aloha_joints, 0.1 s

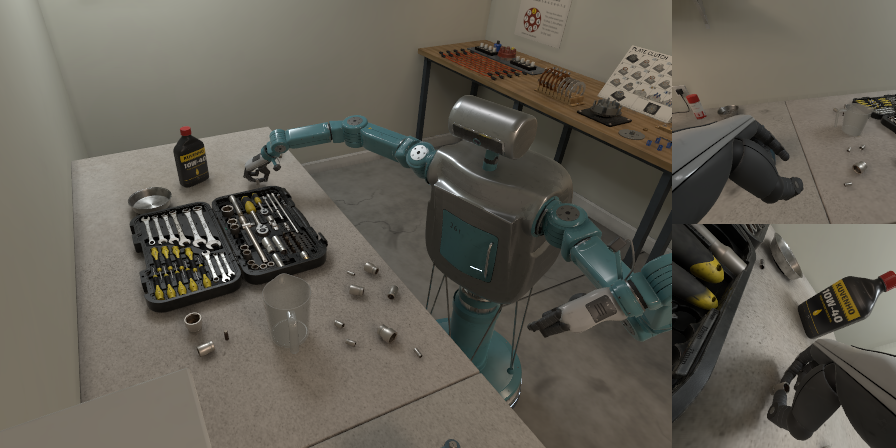R joints 64 92 -61 59 72 -49 18, 386 -818 859, -18 -17 -97, 70 -72 0, 2, tips 18 33 106, 19 57 108, 7 43 69. L joints 86 62 -16 81 96 -101 27, 519 394 1143, -6 -61 -79, -100 9 0, 17, tips 15 -24 124, 15 -70 126, 7 -43 74. Torso joints 191. Base. Camera 1230 618 1807, -54 -62 -57, -76 65 1
[1.506, 1.084, -0.278, 1.407, 1.684, -1.770, 0.469, 0.18, 0.015, -0.024, 0.124, 0.015, -0.070, 0.126, 0.007, -0.043, 0.074, 1.109, 1.609, -1.061, 1.025, 1.251, -0.860, 0.323, 0.02, 0.018, 0.033, 0.106, 0.019, 0.057, 0.108, 0.007, 0.043, 0.069, 0.191, 0.000, 0.000, 0.000]

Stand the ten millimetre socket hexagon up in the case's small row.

[1.506, 1.084, -0.278, 1.406, 1.684, -1.770, 0.469, 0.17, 0.015, -0.025, 0.124, 0.015, -0.069, 0.126, 0.007, -0.043, 0.074, 1.113, 1.605, -1.056, 1.018, 1.249, -0.865, 0.316, 0.00, 0.018, 0.035, 0.105, 0.019, 0.052, 0.106, 0.007, 0.043, 0.066, 0.191, 0.000, 0.000, 0.000]
